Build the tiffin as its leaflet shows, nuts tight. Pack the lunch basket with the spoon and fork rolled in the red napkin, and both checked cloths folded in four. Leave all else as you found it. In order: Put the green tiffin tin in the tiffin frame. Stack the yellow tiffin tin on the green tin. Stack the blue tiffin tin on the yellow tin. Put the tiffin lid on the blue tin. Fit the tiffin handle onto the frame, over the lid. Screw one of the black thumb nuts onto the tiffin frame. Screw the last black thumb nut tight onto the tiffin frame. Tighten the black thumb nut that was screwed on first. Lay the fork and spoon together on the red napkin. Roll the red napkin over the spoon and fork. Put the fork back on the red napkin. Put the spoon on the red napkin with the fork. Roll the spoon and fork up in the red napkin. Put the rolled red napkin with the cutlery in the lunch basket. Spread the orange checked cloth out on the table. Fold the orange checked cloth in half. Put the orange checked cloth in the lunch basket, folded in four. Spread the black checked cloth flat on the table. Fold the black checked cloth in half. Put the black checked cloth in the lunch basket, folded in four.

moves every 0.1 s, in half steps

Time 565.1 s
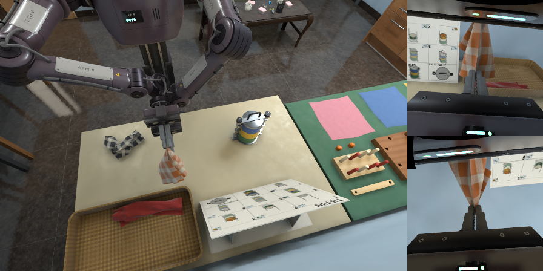C560 R472637312519524405598500520003e387579342 L471663318519524405402500480003e519585370

hold
hold
hold
hold
hold
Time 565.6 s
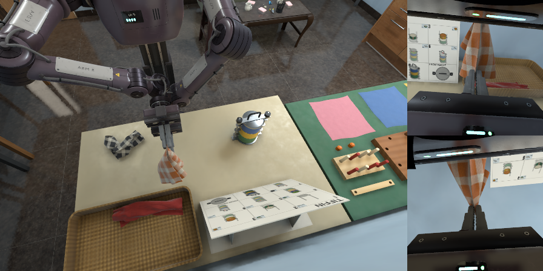C560 R472637312519524405598500520003e387579342 L471663318519524405402500480003e519585370

R501500502508500503500 L498498510508500503500
R501500502515498504500 L497498517515500504500
R499502503518498505500 L497498521518500505500
R500500504518500505500 L495496521518500505500
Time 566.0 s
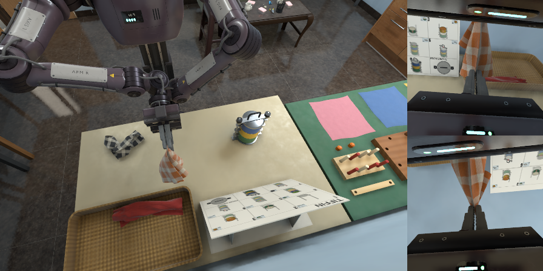C560 R472638312519536409598500520003e379588344 L470663321519536408402500480003e527587373

R502500504517500503500 L496494520520500504500
R501500502517498503500 L498494519520500504500
R501502502518500505500 L498494519518500505500
R501502502518500505500 L495494518518500505500
